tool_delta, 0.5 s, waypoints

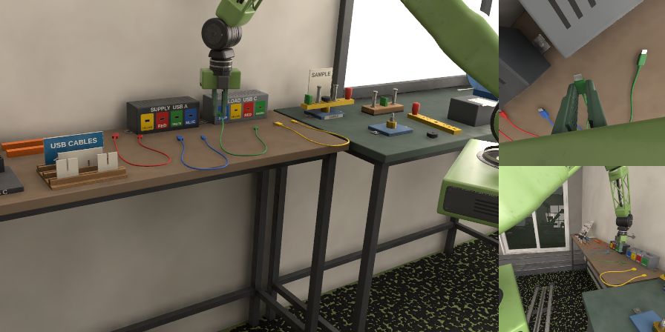R -65 448 1599, 0 100 0, 97 0 24, 15. Base. Camera 490, 2 35 94, 100 -5 0

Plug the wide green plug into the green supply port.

R477413500500500462485 B500500500
